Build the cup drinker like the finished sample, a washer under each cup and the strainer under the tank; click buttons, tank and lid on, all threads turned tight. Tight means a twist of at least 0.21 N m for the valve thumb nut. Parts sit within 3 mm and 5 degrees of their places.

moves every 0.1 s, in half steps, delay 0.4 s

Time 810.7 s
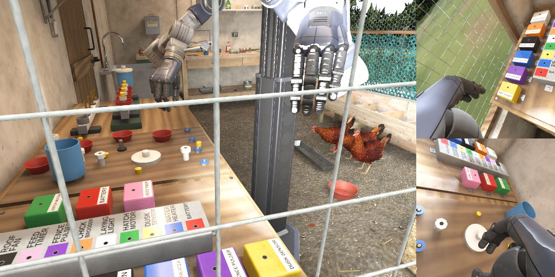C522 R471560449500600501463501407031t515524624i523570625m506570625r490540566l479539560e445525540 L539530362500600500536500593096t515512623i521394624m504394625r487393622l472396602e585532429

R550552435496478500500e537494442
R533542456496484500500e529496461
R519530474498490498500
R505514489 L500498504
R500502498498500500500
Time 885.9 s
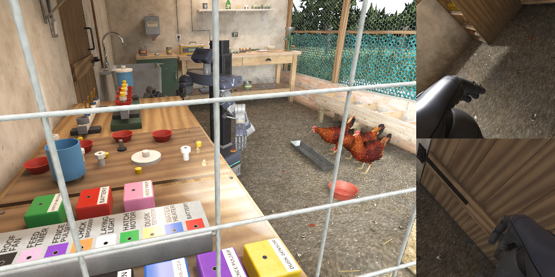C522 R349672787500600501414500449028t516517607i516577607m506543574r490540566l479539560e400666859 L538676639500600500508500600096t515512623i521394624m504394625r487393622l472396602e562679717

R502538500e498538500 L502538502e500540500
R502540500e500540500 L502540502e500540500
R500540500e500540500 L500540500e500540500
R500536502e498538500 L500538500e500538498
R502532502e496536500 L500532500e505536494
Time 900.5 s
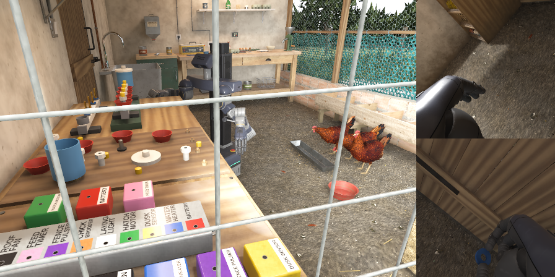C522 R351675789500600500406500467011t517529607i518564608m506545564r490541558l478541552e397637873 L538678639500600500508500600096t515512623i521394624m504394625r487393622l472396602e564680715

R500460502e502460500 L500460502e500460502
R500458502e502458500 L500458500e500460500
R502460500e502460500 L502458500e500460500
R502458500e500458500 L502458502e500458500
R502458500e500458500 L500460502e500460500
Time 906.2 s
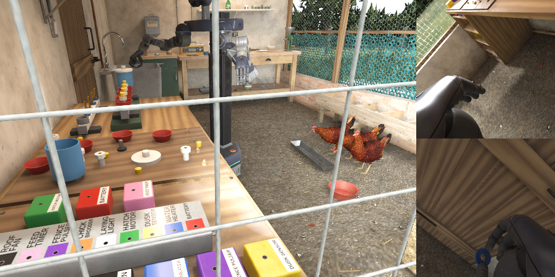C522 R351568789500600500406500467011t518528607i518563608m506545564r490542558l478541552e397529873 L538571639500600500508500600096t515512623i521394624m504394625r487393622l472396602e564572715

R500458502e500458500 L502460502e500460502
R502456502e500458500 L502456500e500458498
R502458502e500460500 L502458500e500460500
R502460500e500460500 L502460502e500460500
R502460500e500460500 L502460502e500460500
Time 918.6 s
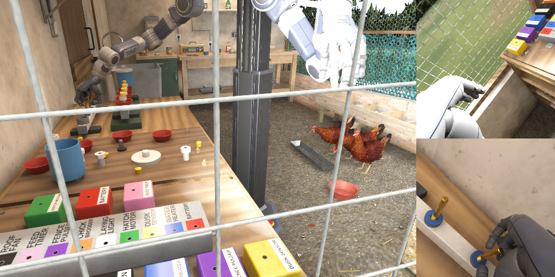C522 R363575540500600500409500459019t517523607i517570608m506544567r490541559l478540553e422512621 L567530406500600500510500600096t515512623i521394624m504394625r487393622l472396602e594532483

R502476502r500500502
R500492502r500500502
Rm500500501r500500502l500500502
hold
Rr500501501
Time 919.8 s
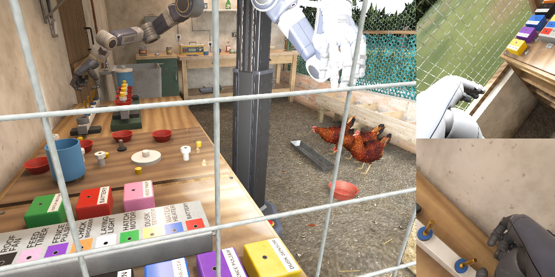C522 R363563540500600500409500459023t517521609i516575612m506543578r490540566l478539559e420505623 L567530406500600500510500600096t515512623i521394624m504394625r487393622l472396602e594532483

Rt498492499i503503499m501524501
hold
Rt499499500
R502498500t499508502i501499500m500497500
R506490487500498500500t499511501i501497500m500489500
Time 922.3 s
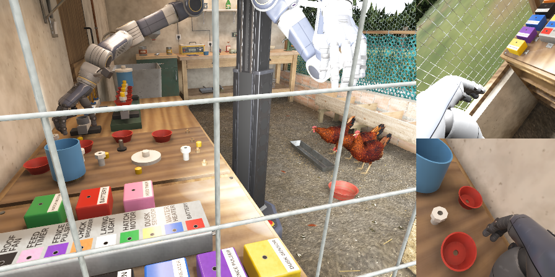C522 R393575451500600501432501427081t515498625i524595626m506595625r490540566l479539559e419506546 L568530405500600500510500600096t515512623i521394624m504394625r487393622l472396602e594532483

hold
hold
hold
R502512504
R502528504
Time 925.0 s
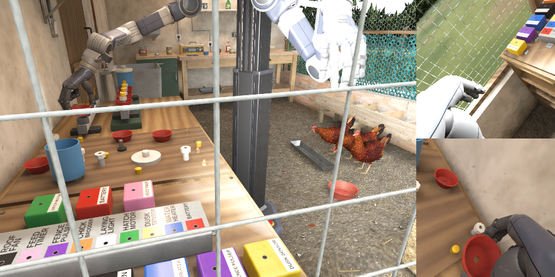C522 R381562486500600499429499429058t515509624i524583625m506582625r490541557l479540552e407504587 L567530406500600500510500600096t515512623i521394624m504394625r487393622l472396602e594532483

R461484624502504500500e536490593
R465494613500504500500t500510499r500501499e537492579
R469504597500504500500e535494562
R478516568
R487526539
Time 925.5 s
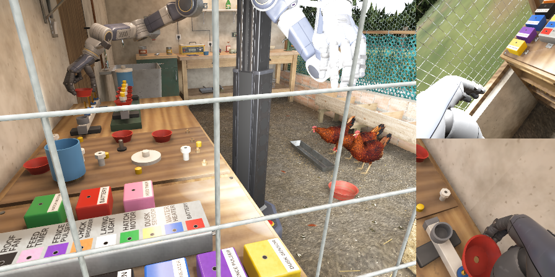C522 R369555523500600500426500433058t515509624i524583625m506582625r490542556l478542551e414501616 L567530406500600500510500600096t515512623i521394624m504394625r487393622l472396602e594532483

R496518516t501507500i499496500m500495499
Rt501506500i499497500m500496499
R502498500500502500500t501504500i500498500m500497499r500500501
Rt500505500l501499501
Rt500508500i500496500m500496499
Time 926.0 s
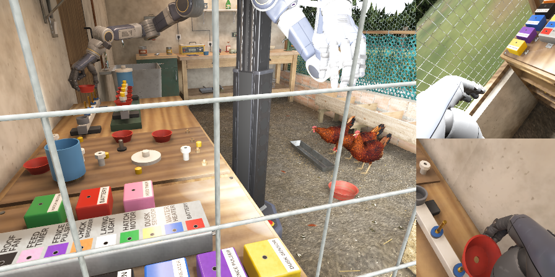C522 R363559539500600500425500434058t515509624i524583625m506582625r490543556l478542551e420502626 L567530406500600500510500600096t515512623i521394624m504394625r487393622l472396602e594532483

R502500502t500511500i499495500m500495499
R504506502r500500499l500501500
R506512503t500512500i500493500m500492500l500501499
R506514503
R504514502m500492499r500501499
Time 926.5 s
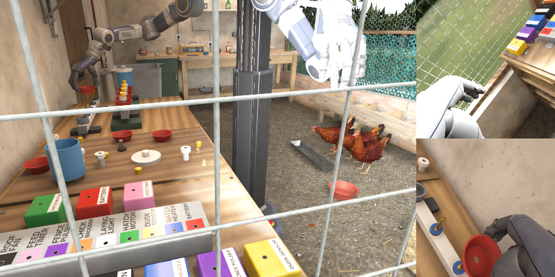C522 R363559539500600500424500435058t516509624i524583625m506582625r490543557l478541552e420502626 L567530406500600500510500600096t515512623i521394624m504394625r487393622l472396602e594532483

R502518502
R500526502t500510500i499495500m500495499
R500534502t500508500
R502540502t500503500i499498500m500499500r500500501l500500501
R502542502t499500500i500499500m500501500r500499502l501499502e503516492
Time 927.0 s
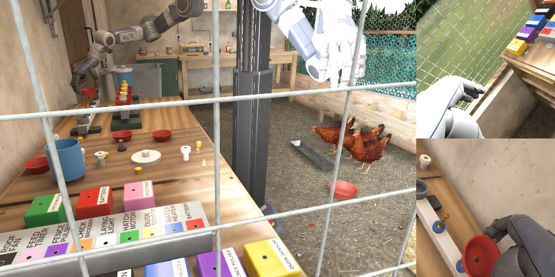C522 R364562540500600500424500435057t515509624i524582625m506581626r490543556l478542551e421505626 L567530406500600500510500600096t515512623i521394624m504394625r487393622l472396602e594532483

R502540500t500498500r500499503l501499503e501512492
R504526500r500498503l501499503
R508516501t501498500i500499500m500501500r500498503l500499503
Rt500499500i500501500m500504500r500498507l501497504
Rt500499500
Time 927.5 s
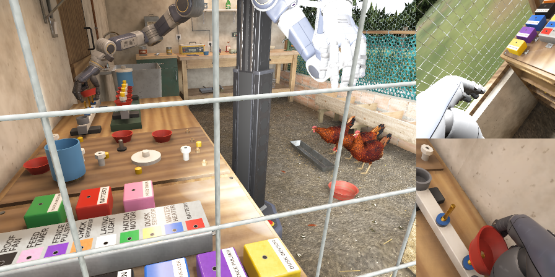C522 R363571540499600500424499435050t515514624i523581625m506577625r490543557l478541552e422509624 L567530406500600500510500600096t515512623i521394624m504394625r487393622l472396602e594532483

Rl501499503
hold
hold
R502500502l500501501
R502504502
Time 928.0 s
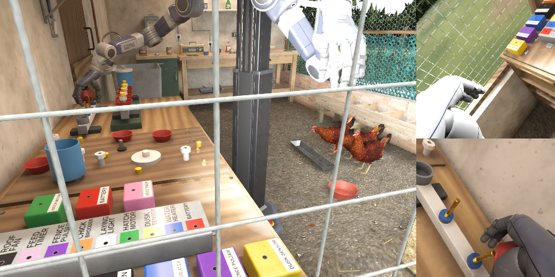C522 R364574540500600500424500435055t515512624i524582625m506582625r490540566l479538558e423509624 L567530406500600500510500600096t515512623i521394624m504394625r487393622l472396602e594532483

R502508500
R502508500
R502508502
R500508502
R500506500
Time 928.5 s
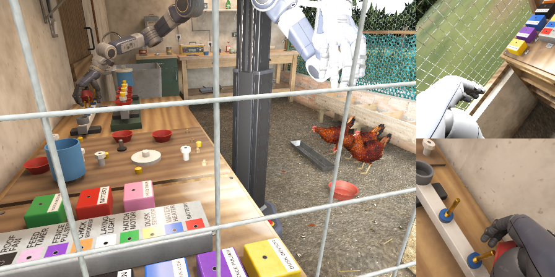C522 R364575540500600500424500435055t515511624i524582625m506582625r490540566l479539559e423510624 L567530406500600500510500600096t515512623i521394624m504394625r487393622l472396602e594532483

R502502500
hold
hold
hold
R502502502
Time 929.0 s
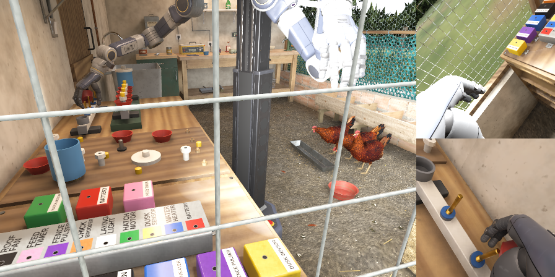C522 R364577540500600500424500435055t515511624i524582625m506582625r490540566l479539559e423511623 L567530406500600500510500600096t515512623i521394624m504394625r487393622l472396602e594532483

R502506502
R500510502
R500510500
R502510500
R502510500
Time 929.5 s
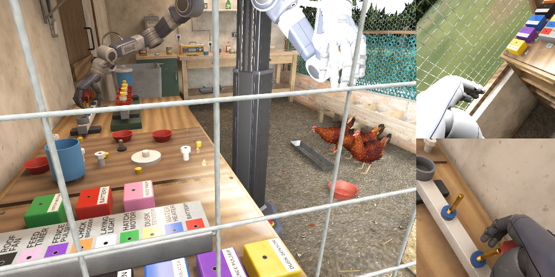C522 R364578540500600500424500435055t515511624i524582625m506582625r490540566l479539559e423511624 L567530406500600500510500600096t515512623i521394624m504394625r487393622l472396602e594532483

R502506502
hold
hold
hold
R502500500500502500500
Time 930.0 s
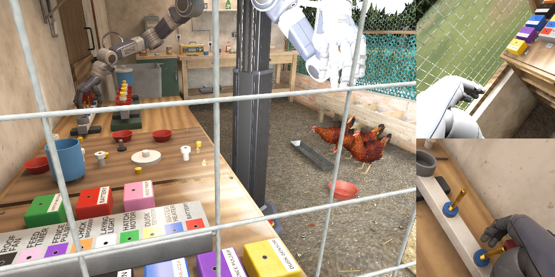C522 R364581540500600500424500435055t515511624i524582625m506582625r490540566l479539559e424513623 L567530406500600500510500600096t515512623i521394624m504394625r487393622l472396602e594532483

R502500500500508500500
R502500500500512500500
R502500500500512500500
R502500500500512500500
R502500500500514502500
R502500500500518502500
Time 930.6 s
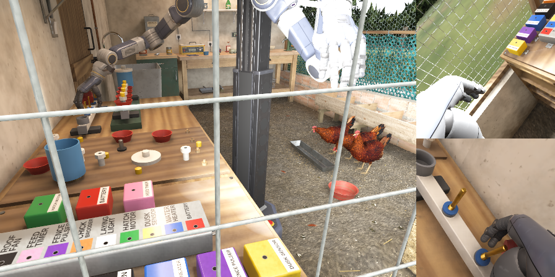C522 R364581540500600500421500439055t515511624i524582625m506582625r490540566l479539559e424514622 L567530406500600500510500600096t515512623i521394624m504394625r487393622l472396602e594532483

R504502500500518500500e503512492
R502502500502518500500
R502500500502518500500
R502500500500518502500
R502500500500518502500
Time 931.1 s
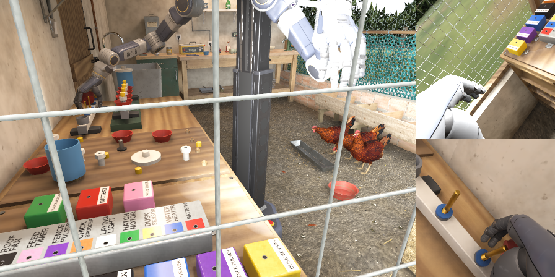C522 R364581540500600499414500450055t515511624i524582625m506582625r490540566l479539559e426518621 L567530406500600500510500600096t515512623i521394624m504394625r487393622l472396602e594532483

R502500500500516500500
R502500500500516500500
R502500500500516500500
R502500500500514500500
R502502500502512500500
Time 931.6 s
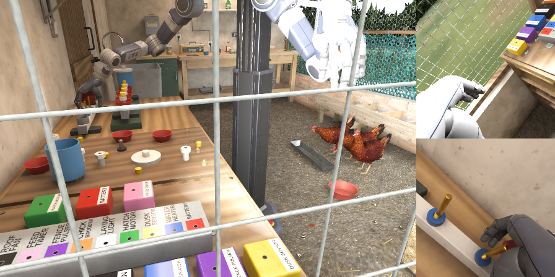C522 R364581540500600500406500466055t515511624i524582625m506582625r490540566l479539560e427522618 L567530406500600500510500600096t515512623i521394624m504394625r487393622l472396602e594532482

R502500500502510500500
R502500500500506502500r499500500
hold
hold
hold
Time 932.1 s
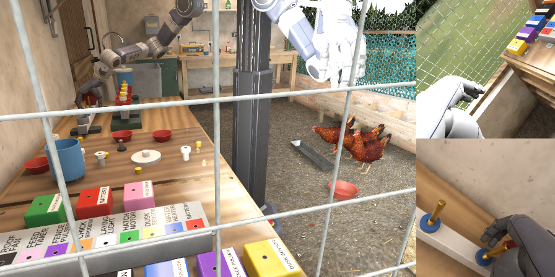C522 R364582539500600500403500478055t515511624i524582625m506582625r490540566l479539560e428524615 L567530406500600500510500600096t515512623i521394624m504394625r487393622l472396602e594532482

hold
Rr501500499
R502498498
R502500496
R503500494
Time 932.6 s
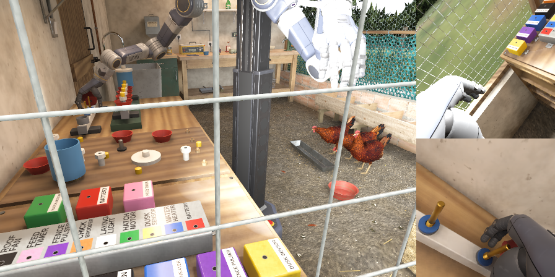C522 R364582539500600500402500479055t515511624i524582625m506582625r489540566l479539560e428525615 L567530406500600500510500600096t515512623i521394624m504394625r487393622l472396602e594532482

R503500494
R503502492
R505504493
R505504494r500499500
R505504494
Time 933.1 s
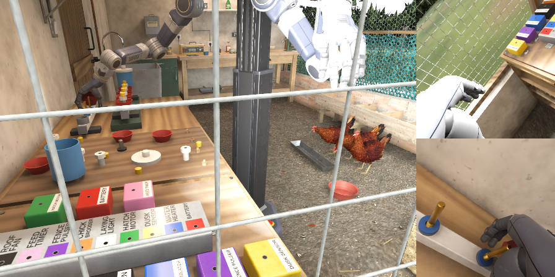C522 R364582539500600499402499480055t515511624i524582625m506582625r490541566l479539560e428525615 L567530406500600500510500600096t515512623i521394624m504394625r487393622l472396602e594532482

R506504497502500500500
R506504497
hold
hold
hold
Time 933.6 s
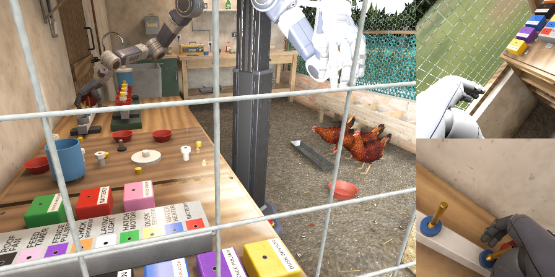C522 R364584538500600500402500480055t515511624i524582625m506582625r490540566l479539560e428525614 L567530406500600500510500600096t515512623i521394624m504394625r487393622l472396602e594532482

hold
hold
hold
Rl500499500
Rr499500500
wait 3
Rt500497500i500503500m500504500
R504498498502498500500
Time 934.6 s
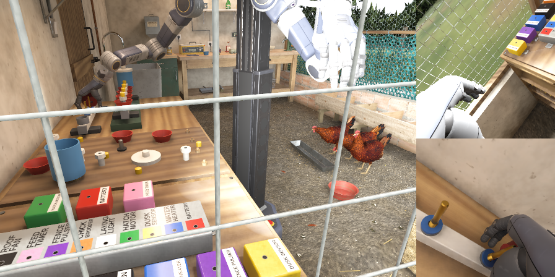C522 R364584538500600500402500480055t515511624i524582625m506582625r490540566l479539560e428525614 L567530406500600500510500600096t515512623i521394624m504394625r487393622l472396602e594532482

R502498500502496500500t500497500i500503500r501500500e494490503
R502498502502494502500t500495500i500504500m500504500l501500499
R502496504500492502500t500497500m500503500
R499496506500492500500t500494500i500506500m500506501
R497496508502494500500t500497500i500503500m500503501
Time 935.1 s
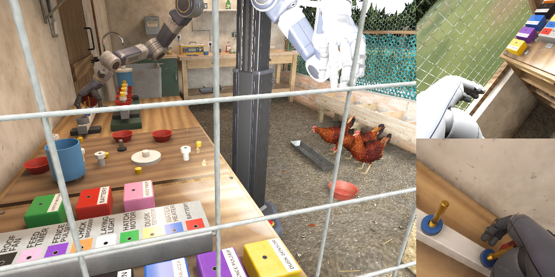C522 R364584538501600500402501479061t515509624i524585625m506585625r490540566l478539560e427524614 L567530406500600500510500600096t515512623i521394624m504394625r487393622l472396602e594532483

R497498510502494502500t500492500i500507500m500507500
R497498510500492502500t500496500i500503500m500503500
R497496510500492500500t500493500i500507500m500507500
R497496510500492500500
R499496508500492500500
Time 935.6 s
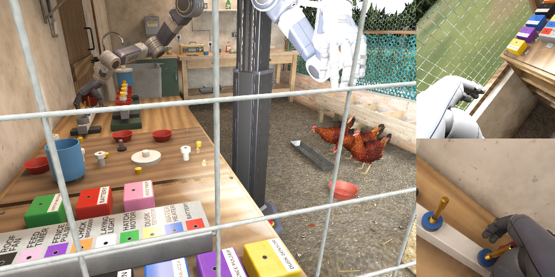C522 R363583540500600500404500472075t515502625i524592625m506592626r490540566l479539559e427523616 L567530406500600500510500600096t515512623i521394624m504394625r487393622l472396602e594532483

R497496508500492500500
R497496508500494500500
R499498508500494500500
R499498506
R500498504498498500500
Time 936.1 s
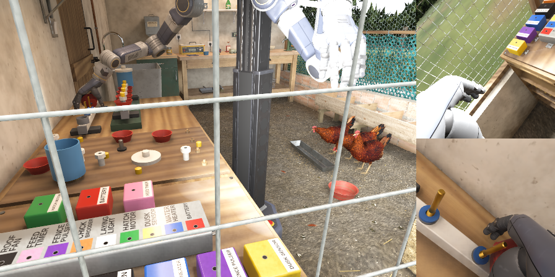C522 R363583541500600500406500465089t515495625i524599625m506599626r490540566l479539559e427521619 L567530406500600500510500600096t515512623i521394624m504394625r487393622l472396602e594532483

R500500502500498500500
R502500502
hold
hold
hold
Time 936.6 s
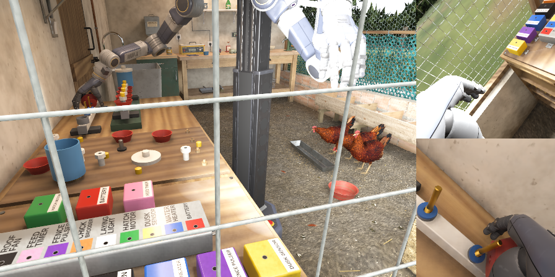C522 R362582543500600500408500461089t515495625i524599625m506599626r490540566l479539559e427520620 L567530406500600500510500600096t515512623i521394624m504394625r487393622l472396602e594532483

R502494502498498500500
R504490502498496500500
R506488505500496500500
R506488503
R506488503
R506490501
R506490499
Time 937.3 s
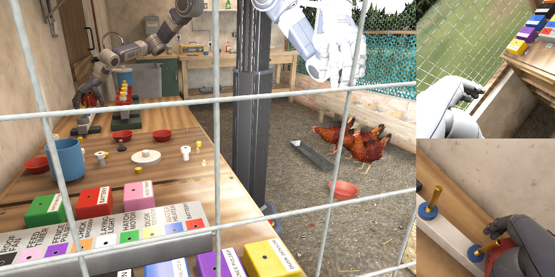C522 R362581543500600500409500459089t515495625i524599625m506599626r490540566l479539559e428519621 L567530406500600500510500600096t515512623i521394624m504394625r487393622l472396602e594532483

R507492495
R507496495e494494497
R507498493
R505498493
R503498492
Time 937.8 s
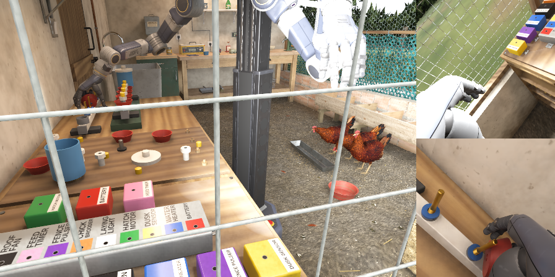C522 R364579543500600500409500459089t515495625i524599625m506599626r490540566l479539559e428519622 L567530406500600500510500600096t515512623i521394624m504394625r487393622l472396602e594532483

R503498492
R505500493
R505502494
R503502494
R503504494
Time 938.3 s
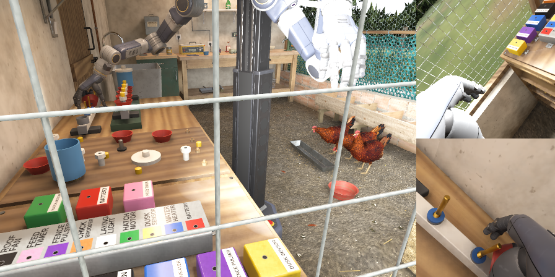C522 R365578540500600500409500459089t515495625i524599625m506599626r490540566l479539559e426518620 L567530406500600500510500600096t515512623i521394624m504394625r487393622l472396602e594532483

R503504494
R502502496
hold
hold
R502500504i500499500
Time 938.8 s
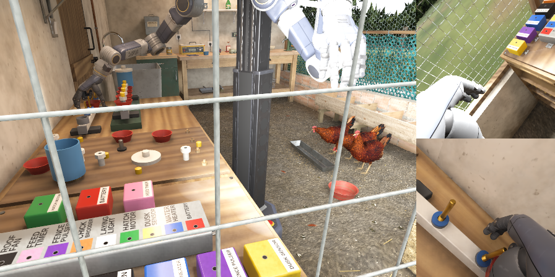C522 R366579538500600500409500459089t515495625i524599625m506599626r490540566l479539559e426519619 L567530406500600500510500600096t515512623i521394624m504394625r487393622l472396602e594532483

R498496514t500502500
R495494524t500506501i500497501m500497500r500500498
R493492529t500501500i500499500m500500499r499500500
R493492529t500504501i500497500m500498500r500500499
R493492529t500500499i500499499m500498500r500500501l500500501
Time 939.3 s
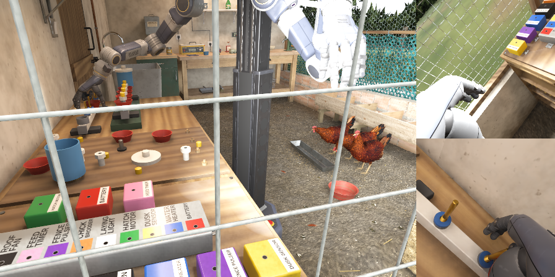C522 R365579539500600500409500459088t515495625i524598625m506599626r490540566l479539559e426519619 L567530406500600500510500600096t515512623i521394624m504394625r487393622l472396602e594532483

R495492530t500501500i500501500
R495492530t500498499i500501500m500499500
R495494526e502488516
R496496516
hold
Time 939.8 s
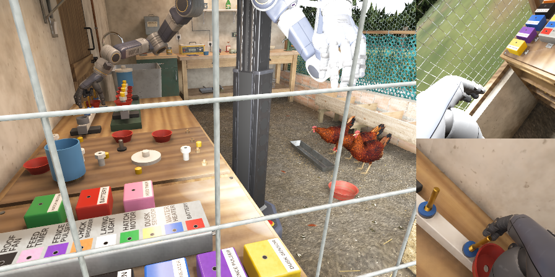C522 R363577546500600500409500459082t515499625i524596625m506596625r490540566l479539560e429518624 L567530406500600500510500600096t515512623i521394624m504394625r487393622l472396602e594532483

hold
hold
hold
Rt500505500i500496500m500496500
Rt500513500i500489500m500488500
R500498502t500512500i500489500m500488500
